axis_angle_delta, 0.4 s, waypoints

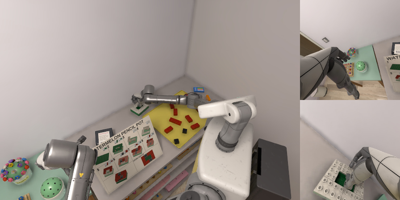R 716 -493 836, 6 5 -100, 97 -25 5, 13, tips 16 30 122, 18 70 124, 7 48 68, -11 46 61. L 606 296 1239, 0 0 -100, -100 0 0, 104, tips 9 10 133, 25 -112 135, 6 -113 135, -11 -113 131. Base. Camera 138 456 1913, 32 -66 -68, -91 -42 -1

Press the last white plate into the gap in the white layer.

right position: 0.0 0.0 0.0; rotation: 0.52 0.84 0.11 0.2; gripper: 1.5; thumb: 0.0 -0.1 0.0; index: 0.0 0.2 0.0; middle: 0.0 -0.1 0.0; ring: 0.0 0.0 0.0
left position: 0.1 0.0 0.0; rotation: -1.00 -0.07 0.04 0.1
base: 0.0 0.0 0.0
